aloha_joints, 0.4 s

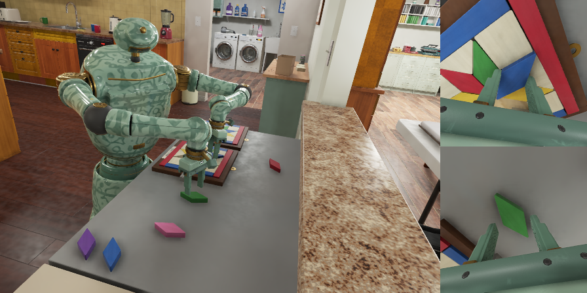R joints 107 10 -93 65 -124 105 13, 639 -51 50, 0 -1 -100, 16 -99 0, 53. L joints 95 50 -82 123 115 -106 2, 474 180 42, 1 -9 -100, 97 -23 3, 40. Torso joints 138. Base. Camera 1255 -566 592, -64 64 -43, 68 73 8
[1.666, 0.880, -1.434, 2.148, 2.015, -1.842, 0.036, 0.36, 1.871, 0.180, -1.618, 1.143, -2.160, 1.827, 0.226, 0.48, 0.138, 0.000, 0.000, 0.000]

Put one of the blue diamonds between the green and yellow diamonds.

[1.675, 0.863, -1.454, 2.157, 1.997, -1.863, 0.074, 0.27, 1.866, 0.179, -1.619, 1.139, -2.161, 1.822, 0.227, 0.48, 0.138, 0.000, 0.000, 0.000]
